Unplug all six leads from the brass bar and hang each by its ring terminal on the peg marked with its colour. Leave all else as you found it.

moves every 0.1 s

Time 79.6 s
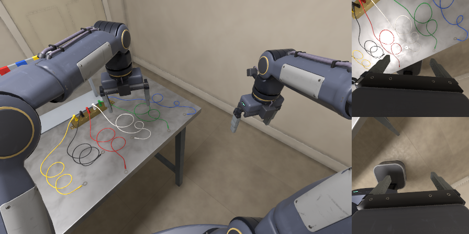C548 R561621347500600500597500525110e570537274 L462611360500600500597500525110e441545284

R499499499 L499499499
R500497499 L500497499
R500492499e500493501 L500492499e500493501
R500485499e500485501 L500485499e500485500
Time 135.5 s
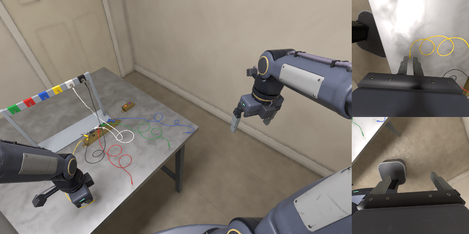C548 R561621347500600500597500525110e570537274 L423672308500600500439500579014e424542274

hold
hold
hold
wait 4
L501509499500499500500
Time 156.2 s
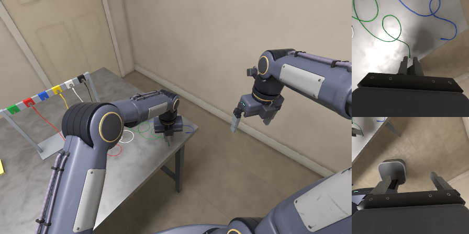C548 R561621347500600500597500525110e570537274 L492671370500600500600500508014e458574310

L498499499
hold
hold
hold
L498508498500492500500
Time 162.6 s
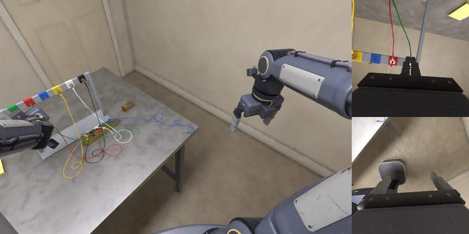C548 R561621347500600500597500525110e570537274 L364622361428536559439508421004e422543274

L493501506
hold
hold
hold
L500500499500500500510
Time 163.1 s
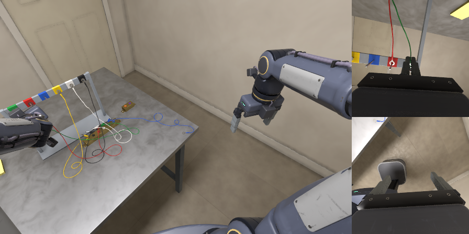C548 R561621347500600500597500525110e570537274 L363622362428536559439508421004e421544276

hold
hold
hold
hold
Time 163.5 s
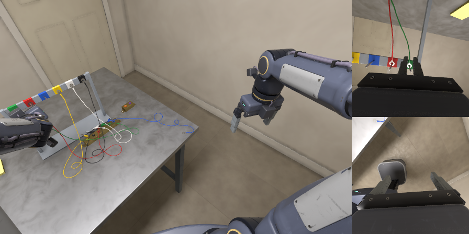C548 R561621347500600500597500525110e570537274 L363623362428536559439508421014e421544276

hold
hold
hold
hold
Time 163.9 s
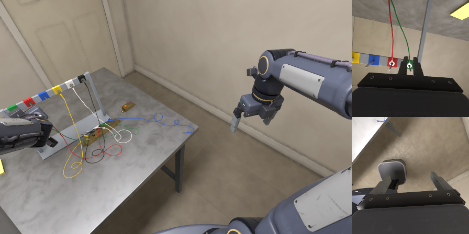C548 R561621347500600500597500525110e570537274 L363623362428536559439508421014e421544276

L512496491
L527495483
L544495481499499497500
L554499484498497494500
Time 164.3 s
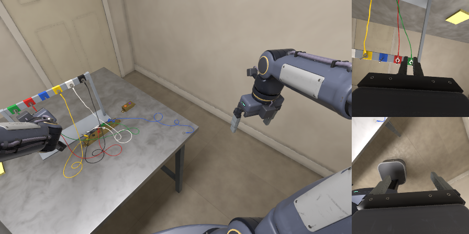C548 R561621347500600500597500525110e570537274 L375621357428538558440509420014e424541271

L561502490497496491500
L561506496496495489500
L562509501496494487500
L561511504495493486500
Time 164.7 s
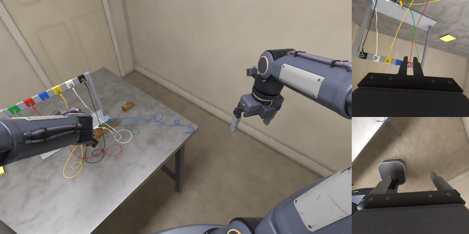C548 R561621347500600500597500525110e570537274 L401624355432552551448514416014e431539269

L561512506494493486500
L560513508495493486500
L560514509495493486500
L560515511495494485500
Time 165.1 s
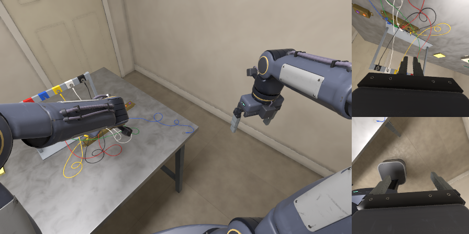C548 R561621347500600500597500525110e570537274 L426630359439569539460516410014e439541276

L559516512494494485500
L557517513494493485500
L557517514495493486500
L558518514495493486500
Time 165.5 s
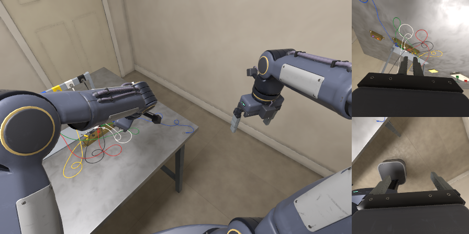C548 R561621347500600500597500525110e570537274 L450637365451583528472516405014e446547287

L557519515495494486500
L557520516495494485500
L557521517496493485500
L556522517496493486500
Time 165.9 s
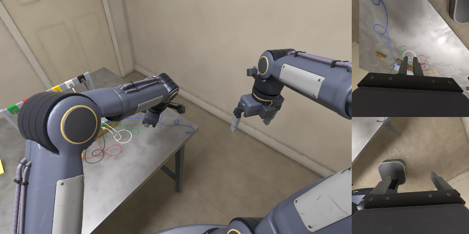C548 R561621347500600500597500525110e570537274 L474645372467593518485513402014e454558299

L555523517497494487500
L555524517497494486500
L554525518497494486500
L552527519498494487500
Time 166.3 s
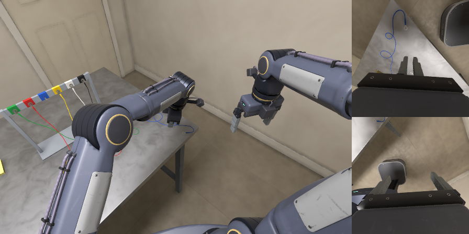C548 R561621347500600500597500525110e570537274 L497656379484598510496509401014e463574309

L550531518498494487500
L547533517499494486500
L534531513499494488500
L520525507500496491500
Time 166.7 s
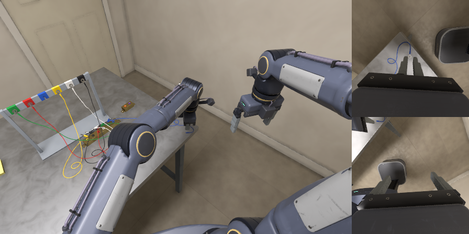C548 R560621347500600500597500525110e570537273 L514669385500600506506506400014e473596314

L509515503501498495500
L502505501501499498500
hold
hold
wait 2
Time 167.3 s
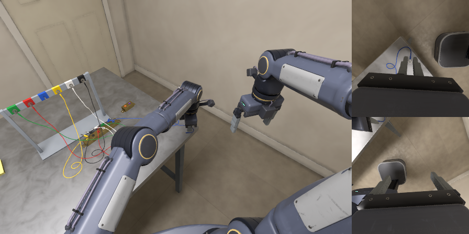C548 R561621347500600500597500525110e570537273 L515672386503600507507507400014e474600315

hold
L498498498
hold
hold
hold
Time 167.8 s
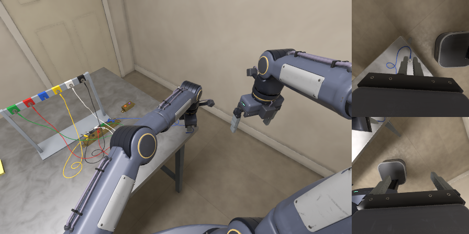C548 R561621347500600500597500525110e570537274 L515671386503600507507507400014e474599315

L498508499
L496517499500501500500
L496519498
L498514499
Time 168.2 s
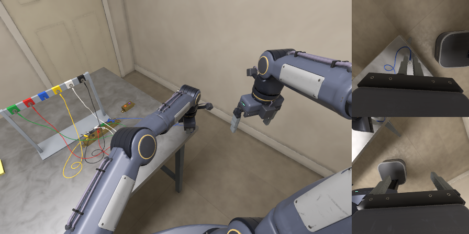C548 R561621347500600500597500525110e570537273 L514677386503600507506506400014e473602316

L500510499
L500507499
hold
L499500499
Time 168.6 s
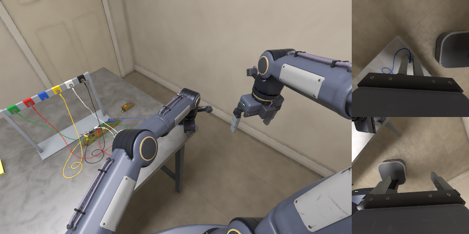C548 R561621347500600500597500525110e570537273 L514680386503600507506506400014e474604316

L499500499501500500486
hold
hold
hold
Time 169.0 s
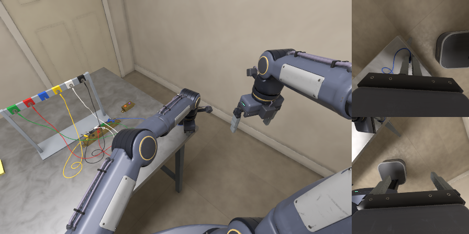C548 R560621347500600500597500525110e570537274 L514680386503600507506507400004e473603316

hold
hold
hold
hold
L496484498
